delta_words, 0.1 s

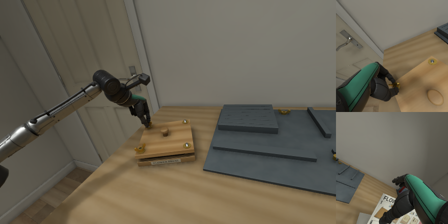R 459 -6 -59, 26 90 34, 55 -43 72, 96, tips 15 -12 123, 21 106 124, 4 106 125, -13 107 122, -28 104 102. L -134 264 513, 12 99 -3, -14 -1 -99, 6, tips 17 -31 125, 16 -59 126, 7 -44 65, -10 -42 58, -22 -41 52. Base. Head 39 11. Camera 333, -8 42 90, 98 19 0

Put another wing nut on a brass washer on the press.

R right 1t500500500 L right 2 up 14 near 1 tipaway 1 tipleft 7 open 3t501501500i499498499m500500500r500500499l500500499 B500500500 E500500
